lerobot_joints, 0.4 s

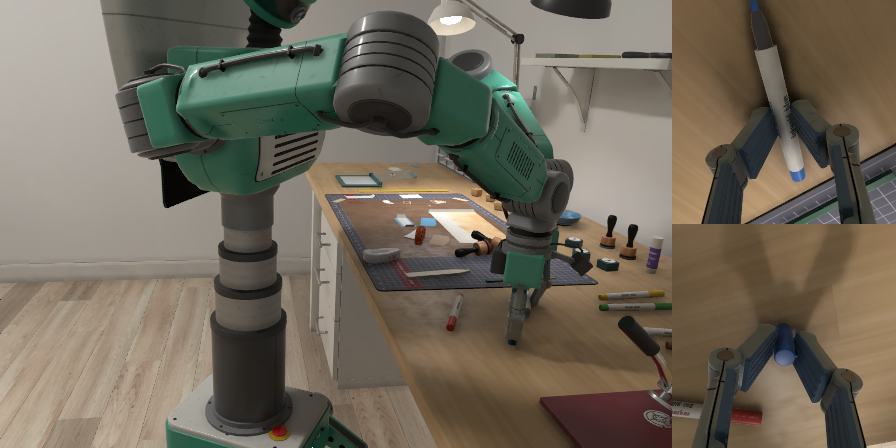R joints 105 17 54 88 107 62 -118, 538 -133 24, -1 -3 -100, 0 -100 3, 13. L joints 101 5 55 75 -67 -59 -27, 556 35 13, 0 -4 -100, -100 -4 0, 12. Torso joints 229. Base. Camera 522 -946 416, -31 90 -29, 94 34 3
{"right_j1.pos": 104.8, "right_j2.pos": 17.1, "right_j3.pos": 54.1, "right_j4.pos": 87.7, "right_j5.pos": 107.2, "right_j6.pos": 62.1, "right_j7.pos": -118.5, "right_grip.pos": 11, "left_j1.pos": 101.4, "left_j2.pos": 4.8, "left_j3.pos": 54.8, "left_j4.pos": 75.4, "left_j5.pos": -66.9, "left_j6.pos": -58.7, "left_j7.pos": -27.2, "left_grip.pos": 11, "t1.pos": 228.7, "forward.pos": 0.0, "left.pos": 0.0, "turn_left.pos": 0.0}

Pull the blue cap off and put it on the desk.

{"right_j1.pos": 104.6, "right_j2.pos": 17.0, "right_j3.pos": 53.9, "right_j4.pos": 87.6, "right_j5.pos": 107.0, "right_j6.pos": 61.8, "right_j7.pos": -118.4, "right_grip.pos": 34, "left_j1.pos": 101.3, "left_j2.pos": 4.7, "left_j3.pos": 54.8, "left_j4.pos": 75.2, "left_j5.pos": -66.8, "left_j6.pos": -58.8, "left_j7.pos": -27.3, "left_grip.pos": 35, "t1.pos": 228.6, "forward.pos": -0.1, "left.pos": 0.0, "turn_left.pos": 0.0}
